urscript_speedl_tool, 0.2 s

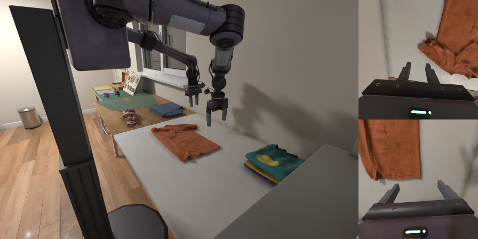R 196 346 793, 3 100 2, 82 -4 58, 103. L 101 341 1082, 9 99 6, -81 10 -57, 38. Base. Camera 1305, 0 39 92, 100 1 0

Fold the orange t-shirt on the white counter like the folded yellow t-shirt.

speedl(in_tool([0.002, -0.005, 0.115, 0.00, 0.00, 0.00]), a=5) # right
rq_move(17) # right
speedl(in_tool([-0.001, 0.011, 0.119, 0.00, 0.00, 0.00]), a=5) # left
rq_move(166) # left
set_base([0.000, 0.000, 0.00])
